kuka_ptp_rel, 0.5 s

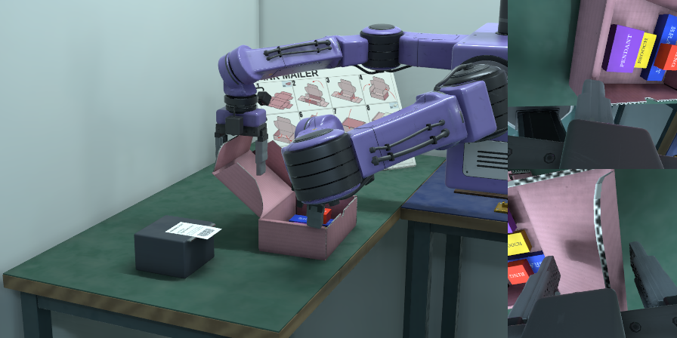R joints 91 10 85 64 -54 -104 -5, 586 -20 144, 0 0 -100, 100 2 0, 77. L joints 72 58 89 133 -95 -68 99, 387 79 84, 18 -41 -89, 2 -91 42, 0. Torso joints 804. Base. Camera -121 1537 632, 38 -88 -28, -92 -40 -1

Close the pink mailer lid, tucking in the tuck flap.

R: PTP_REL {A1 5.00, A2 6.22, A3 0.07, A4 14.98, A5 4.42, A6 -2.46, A7 9.70}
L: PTP_REL {A1 -2.17, A2 0.08, A3 1.22, A4 -0.51, A5 -0.88, A6 0.26, A7 -0.88}
